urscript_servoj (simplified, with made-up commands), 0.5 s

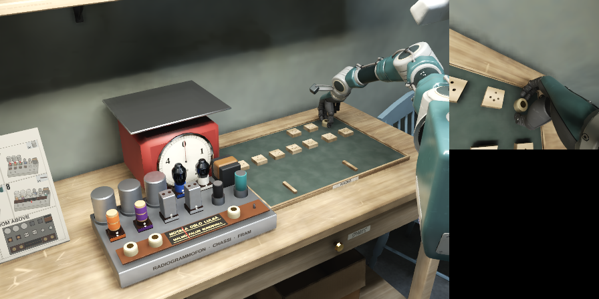R joints 92 88 -130 47 96 -29 32, 330 -824 31, -1 -1 -100, 44 -90 0, 38, tips 15 21 124, 23 74 125, 7 73 125, -10 40 66, -22 39 60. Torso joints 738. Base. Camera 234 736 779, 26 -83 -49, -96 -28 -3
servoj([1.5990, 1.5317, -2.2657, 0.8222, 1.6733, -0.5045, 0.5663])
rq_move(155)
set_thumb([0.015, 0.021, 0.124])
set_index([0.023, 0.074, 0.125])
set_middle([0.007, 0.073, 0.125])
set_ring([-0.010, 0.040, 0.066])
set_little([-0.022, 0.039, 0.060])
set_torso([0.738])
set_base([0.000, 0.000, 0.0000])

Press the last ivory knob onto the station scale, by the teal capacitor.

servoj([1.5941, 1.5281, -2.2683, 0.8192, 1.6807, -0.4999, 0.5651])
rq_move(191)
set_thumb([0.015, 0.027, 0.124])
set_index([0.023, 0.067, 0.125])
set_middle([0.007, 0.063, 0.125])
set_little([-0.021, 0.039, 0.060])
set_base([0.000, 0.000, -0.0002])
